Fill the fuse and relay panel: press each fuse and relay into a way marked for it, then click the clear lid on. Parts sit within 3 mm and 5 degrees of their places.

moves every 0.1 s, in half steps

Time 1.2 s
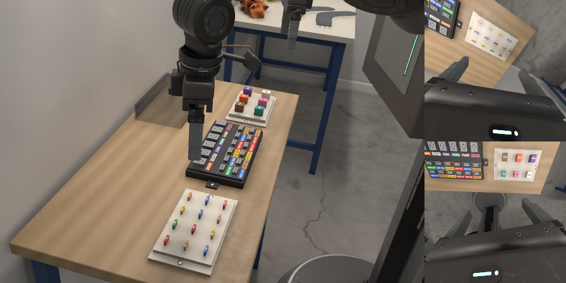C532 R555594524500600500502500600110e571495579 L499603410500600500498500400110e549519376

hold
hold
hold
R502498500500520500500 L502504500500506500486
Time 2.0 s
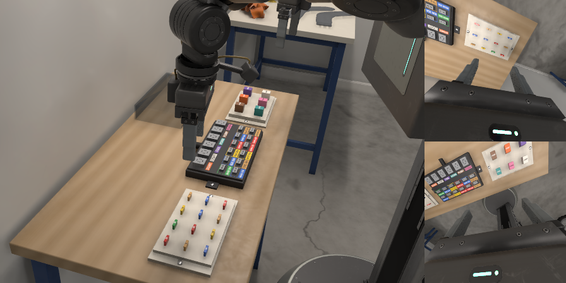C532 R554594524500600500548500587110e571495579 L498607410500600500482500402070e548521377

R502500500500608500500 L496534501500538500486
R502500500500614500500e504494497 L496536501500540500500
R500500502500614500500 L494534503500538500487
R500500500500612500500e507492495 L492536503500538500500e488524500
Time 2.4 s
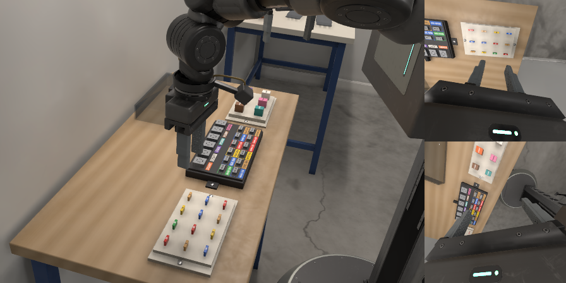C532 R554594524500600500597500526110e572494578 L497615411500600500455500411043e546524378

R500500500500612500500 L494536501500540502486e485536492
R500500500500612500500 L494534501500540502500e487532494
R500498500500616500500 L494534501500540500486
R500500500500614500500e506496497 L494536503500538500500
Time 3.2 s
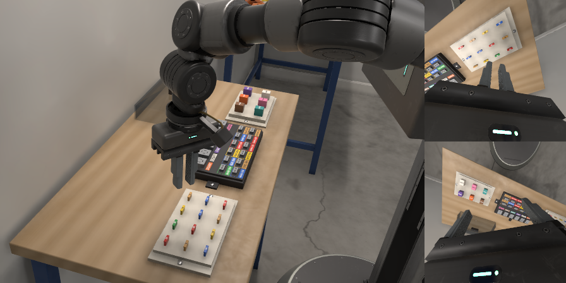C532 R554594524500600500524500403110e574493577 L494629411500600500414500449016e541536378

R500502502500612500500 L494536503500538500500e490532499
R500500502500602500500 L494534503500538502500e490534497
R502498498500588500500 L494536501500540502500
R502498498500574500500 L494534499500540500500
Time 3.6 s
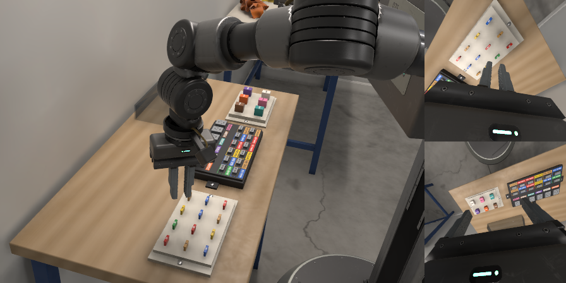C532 R554594524500600500456500410110e573493578 L493637412500600500403500475016e539541378

R500502500500560500490 L494536503500540500500e490530503
R495510507500540500500 L494534503500540500500e490532503
R494520513500524500479 L494536503500538500500
R490532518500522500500 L494536501500540500500
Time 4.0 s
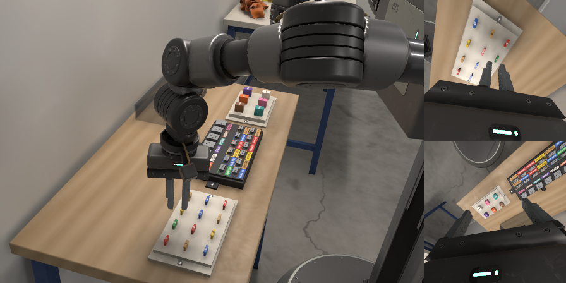C532 R553597526500600500434500425110e572494578 L492644412500600500400500502016e537547379

R485540522500526500469 L494536503500538500500e492530503
R482548529500530500500 L494530503500532502500e492530503
R481554533500534500469 L496524501500526500500e496522501
R481556533500536500500e460552528 L496516501500518500500e497510505
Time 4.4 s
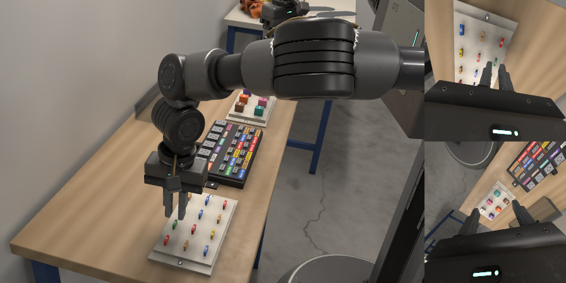C532 R550607531500600500419500442069e566500581 L491650412500600500403500524016e535552380

R481556533500538500487e455566537 L498510502500512500500
R479558533500538500500e460564534 L500504502
R479558533500538500490e466564531
R479556533500538502500e472564532
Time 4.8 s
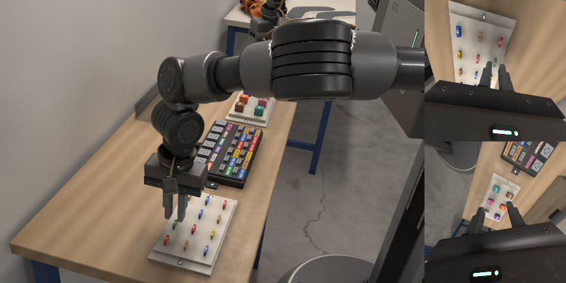C532 R546617537501600500407500462048e558513588 L491651413500600500404500528016e535553381

R480556531500536502490e473572538
R481556533500536500500e481566533
R479556533500536500500e483570533
R479558533502538500500e485572535
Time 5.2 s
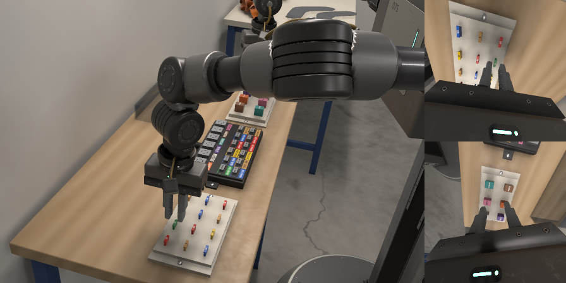C532 R541630545500600500400500491038e553527595 L491651413500600500404500528016e535553380

R480558531500538500500
R479558533500538502500
R481554533500536502500e498564529
R484546527500530500500e500558526
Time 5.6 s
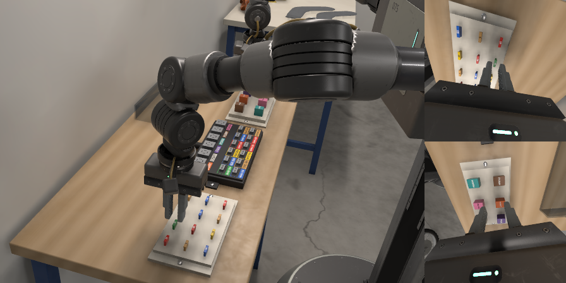C532 R537642551500600500401500517038e552540601 L491651413500600500404500528016e535553380

R487538522500524500500
R490526516500518502500
R495516509500512502500
R497508505500506500500
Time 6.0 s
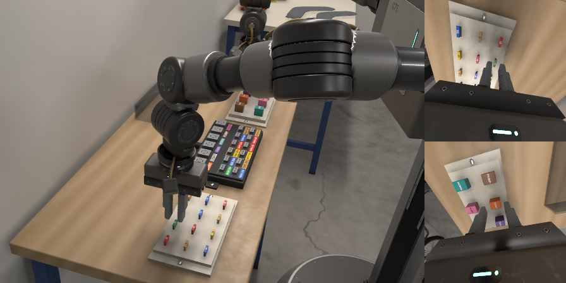C532 R535647554500600500404500528038e552547604 L491651413500600500404500528016e535553380

hold
R500500500
hold
hold
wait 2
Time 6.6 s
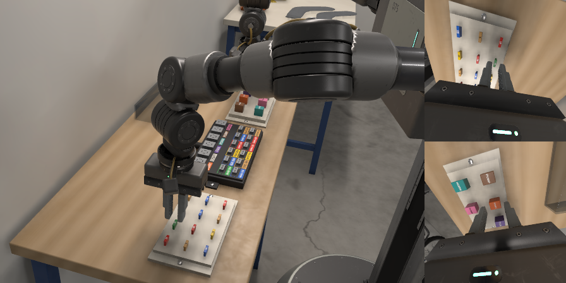C532 R535647554500600500404500529038e552547604 L491651413500600500404500528016e535553380

L500516500
L500530500500502500500
L502530500
L500518500
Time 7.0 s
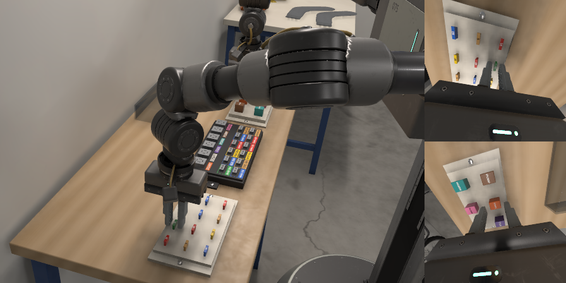C532 R535647554500600500404500529038e552547604 L491656413500600500404500529016e534556381

L500506500
hold
hold
L500500500500500500484
hold
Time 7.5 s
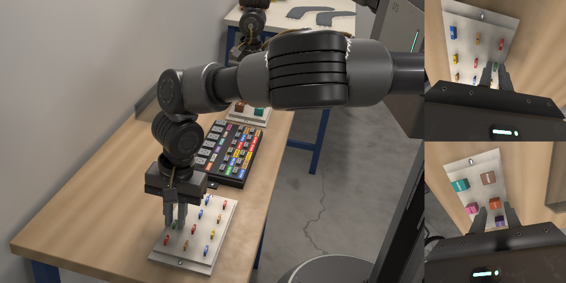C532 R535647554500600500404500529038e552547604 L491656413500600500404500528010e534556381

hold
hold
L500498500
L500486500
L502472502
